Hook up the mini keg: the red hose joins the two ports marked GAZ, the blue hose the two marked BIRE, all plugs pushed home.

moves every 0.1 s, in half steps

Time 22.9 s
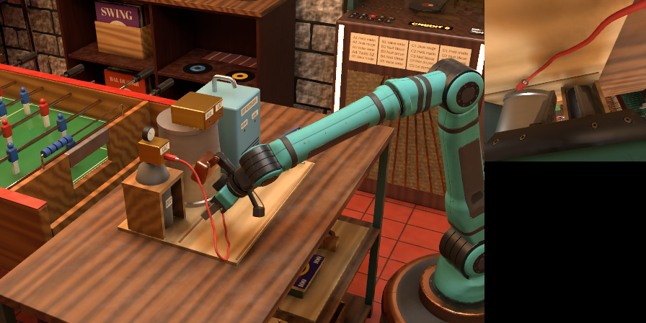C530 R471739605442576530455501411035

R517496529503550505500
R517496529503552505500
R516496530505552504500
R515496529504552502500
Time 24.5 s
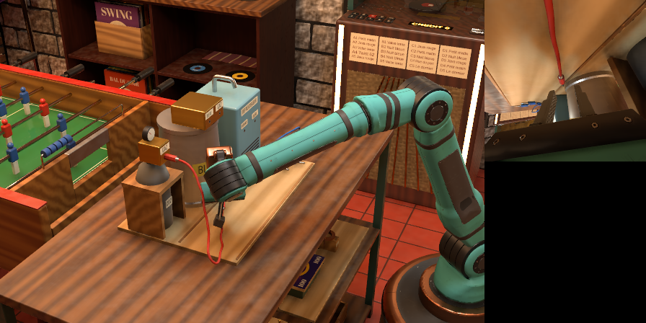C530 R479739620491569572401500487035

hold
hold
hold
R505504509500504500500
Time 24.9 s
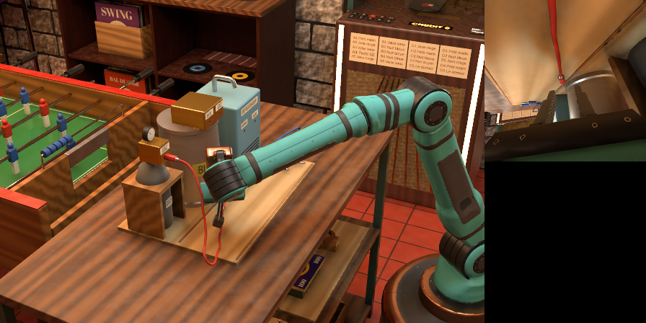C530 R479739620491569572401500487035

R506512517500506500494
R506526531500510500500
R506536541500512500500
R506542543500512500500
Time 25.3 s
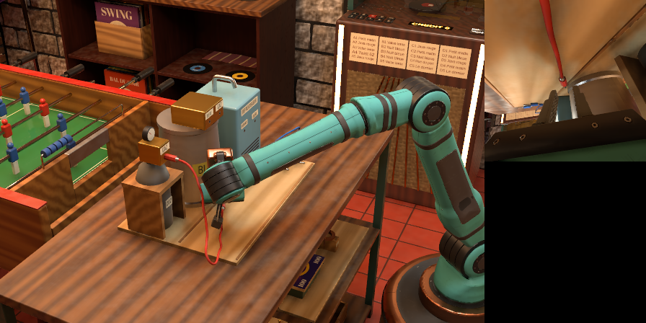C530 R480743624495569572400500492029

R505540539
R504530528
R503520518
R502510508
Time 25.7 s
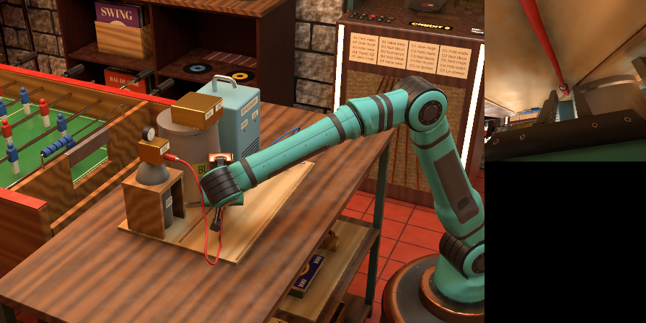C530 R480748629497569573400501495029

hold
hold
hold
hold
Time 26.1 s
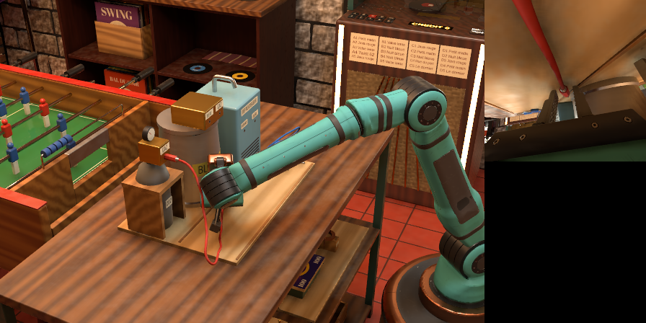C530 R480749629497569573400501496029

R504496500500500500471
hold
hold
hold
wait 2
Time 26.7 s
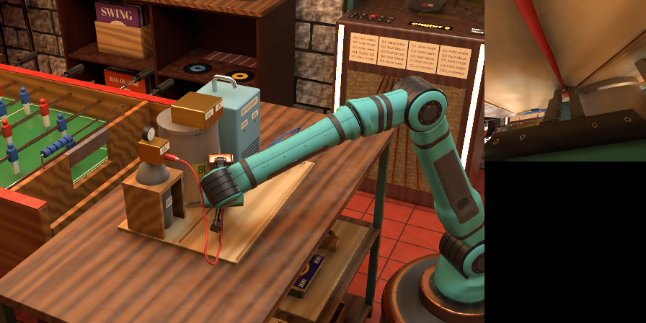C530 R480749629497569573400501496014

R504486500
R508472500500498502500
R516448499500494502500
R524428497500488502500
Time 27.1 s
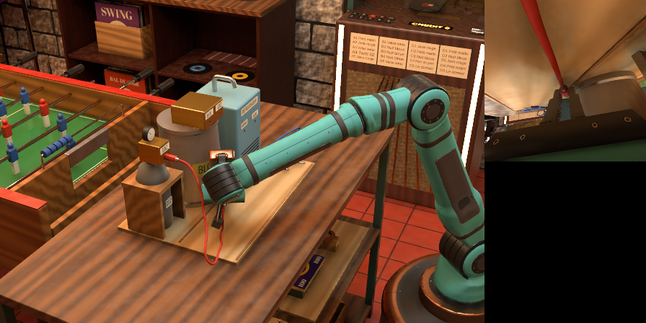C530 R481745629496569573400500494014

R532416498500478500500
R540410499500470500500
R544414500500462500500
R548416501500456502500
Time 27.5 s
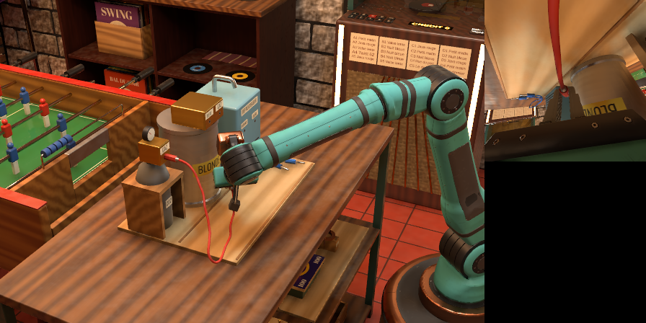C530 R487731629484569571403500477014

R551418500500452502500
R551418501499452502500
R548416502499450502500
R543416505499450502500
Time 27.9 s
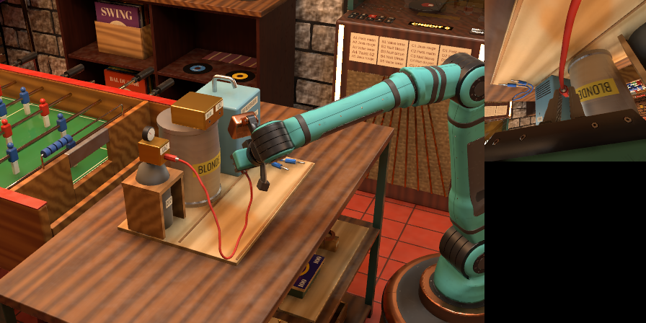C530 R494719629465569564412500452014

R539414511501450503500
R533412515501450503500
R525408520501450503500
R518408522500452500500
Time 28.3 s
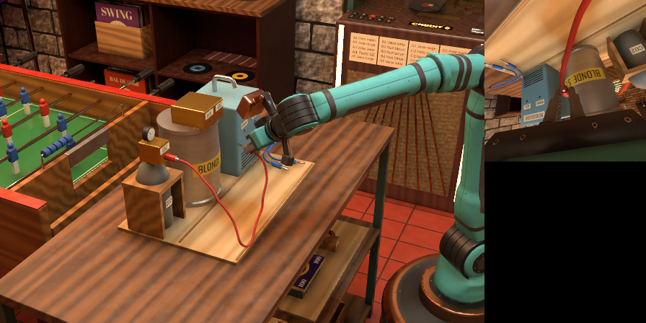C530 R499705632448568552429500430014

R509410525500454500500
R499416528501458501500
R489426530500464503500
R478438531500470503500
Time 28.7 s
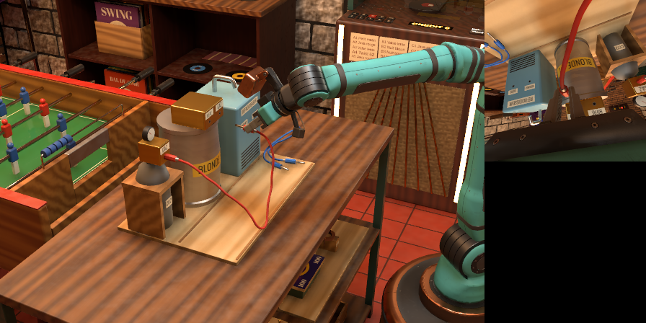C530 R498692636438568539447500415014

R473454528499476503500
R470466523501484502500
R476478518501490502500
R481486512
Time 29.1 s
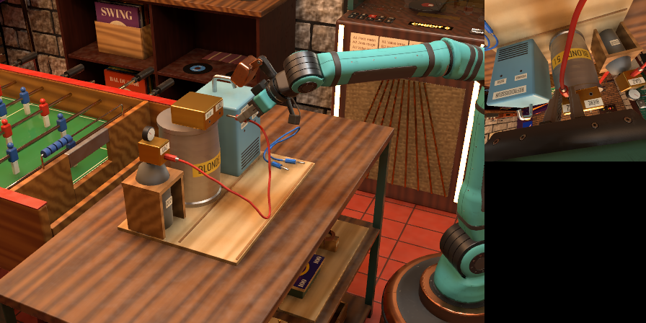C530 R493687639434568533455500411014

hold
hold
hold
hold
R494498505499498498500
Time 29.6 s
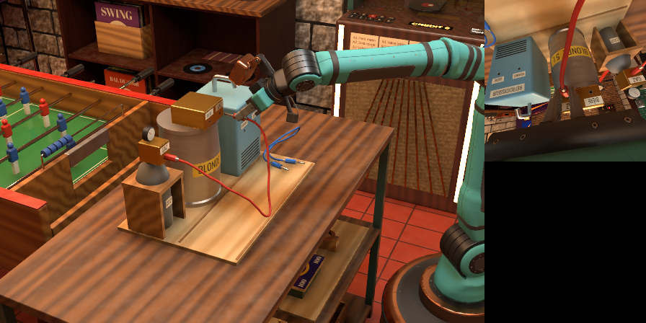C530 R492687640434567533455499411014

R487496509
R481498512498498496500
R479496512499498498500
R479496512507498496500
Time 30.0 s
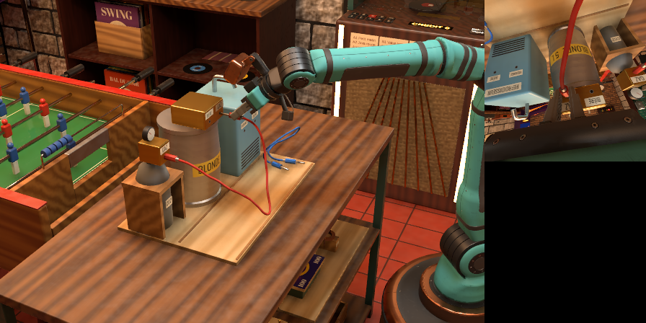C530 R489687642435569532456500410014

R476496514515500495500
R476498514526500490500
R476498514531500490500
R479498512514500498500
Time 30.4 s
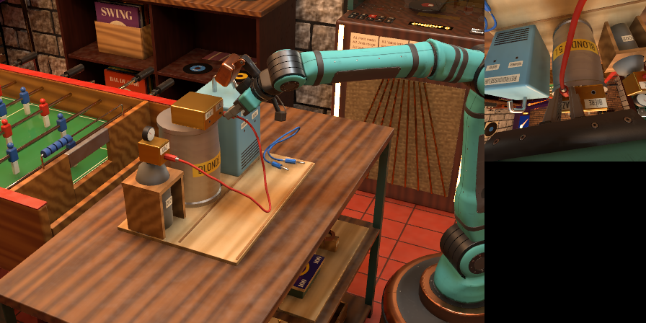C530 R485687644438567540457514411014

R485498510489500510500
R487498511469500518500
R487498511460500524500
R489498510459500522500
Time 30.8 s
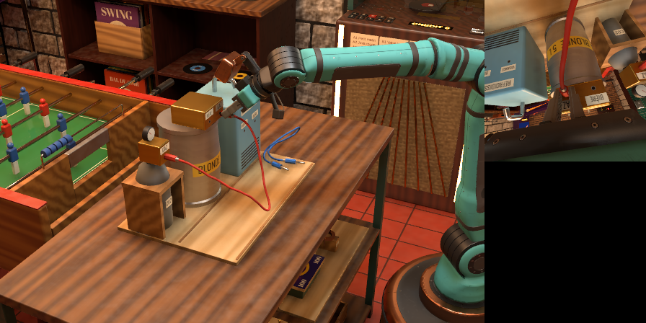C530 R483687645433568530457496410014

R493498508463500520500
R491498509483500510500
R492498506504502500500
R492498506523502491500
